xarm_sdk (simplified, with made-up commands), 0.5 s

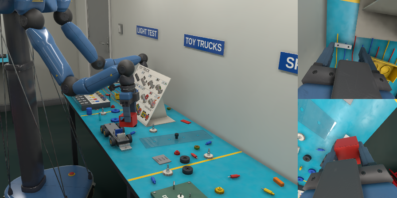R 572 -388 168, 9 -4 -100, -26 -97 1, 57. L 577 396 67, 14 -27 -95, -89 -45 0, 70. Base. Camera 742 -1653 668, -7 95 -31, 100 7 1
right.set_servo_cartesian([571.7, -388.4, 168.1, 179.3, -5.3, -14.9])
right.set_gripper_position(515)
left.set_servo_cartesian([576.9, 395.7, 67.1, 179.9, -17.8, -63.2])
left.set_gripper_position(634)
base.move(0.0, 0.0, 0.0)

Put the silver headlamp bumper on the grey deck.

right.set_servo_cartesian([571.6, -388.3, 168.3, 179.3, -5.3, -14.9])
right.set_gripper_position(424)
left.set_servo_cartesian([587.0, 401.1, 29.5, 179.9, -17.8, -63.2])
